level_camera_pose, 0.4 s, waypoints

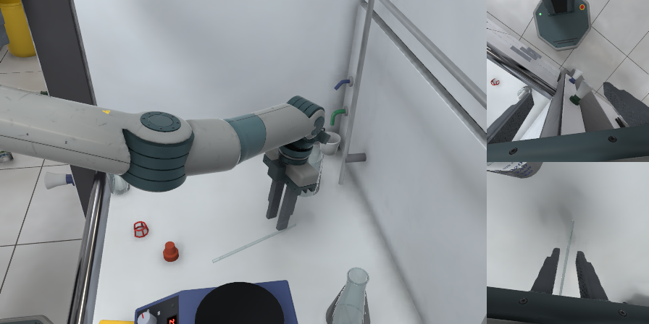R 76 762 758, -15 98 -9, 51 0 -86, 30. L -559 415 981, 0 100 0, -79 0 62, 128. Camera 813, 0 62 78, 100 0 0
R519691440485598491551500414030 L360604495500600500421500562128

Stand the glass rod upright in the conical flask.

R519700439
